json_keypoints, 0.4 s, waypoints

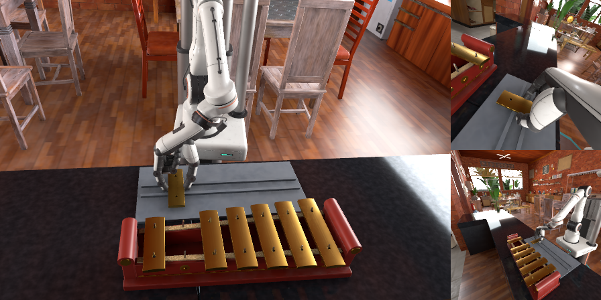R 476 -61 30, 31 4 -95, 13 -99 0, 24, tips 21 34 176, 21 96 178, 9 61 104, -14 57 93, -30 55 84. Base. Camera 1158 18 711, -78 7 -62, 2 100 8
{"arm": {"points": [438.2, -66.3, 144.3, 473.0, -39.7, 30.4, 478.9, -83.0, 30.5], "thumb": [21.3, 33.8, 176.3], "index": [21.5, 96.1, 178.2], "middle": [9.2, 61.5, 104.2], "ring": [-14.3, 57.0, 93.1], "little": [-30.2, 55.5, 83.8]}, "base": [0.0, 0.0, 0.000]}

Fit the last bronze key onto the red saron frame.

{"arm": {"points": [438.5, -66.1, 152.9, 474.2, -47.6, 39.0, 477.9, -74.8, 39.1], "thumb": [24.2, 70.1, 166.3], "index": [26.1, 63.1, 167.0], "middle": [9.3, 61.5, 96.3], "ring": [-14.1, 57.4, 86.2], "little": [-29.0, 56.5, 78.1]}, "base": [0.1, 0.1, 0.000]}
